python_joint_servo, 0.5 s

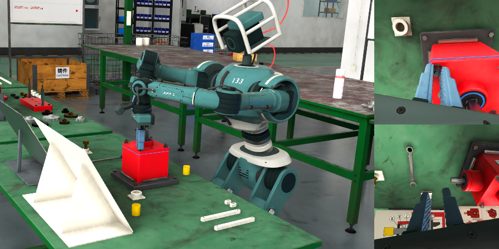R joints 96 64 -75 127 -89 91 -135, 407 -219 230, 32 12 -94, -32 95 1, 20. L joints 94 15 -89 69 93 -94 -142, 542 54 155, 0 0 -100, -29 -96 0, 12. Torso joints 348. Base. Camera 1423 1582 654, -56 -80 -23, -82 56 6
right.servo_j([1.674, 1.112, -1.302, 2.215, -1.557, 1.580, -2.356])
right.gripper.move(0.020)
left.servo_j([1.640, 0.254, -1.548, 1.212, 1.619, -1.632, -2.473])
left.gripper.move(0.012)
torso.move(0.348)
base.move(0.000, 0.000, 0.000)

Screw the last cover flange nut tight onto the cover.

right.servo_j([1.675, 1.111, -1.302, 2.215, -1.557, 1.581, -2.356])
left.servo_j([1.627, 0.253, -1.527, 1.211, 1.601, -1.644, -2.907])
left.gripper.move(0.000)
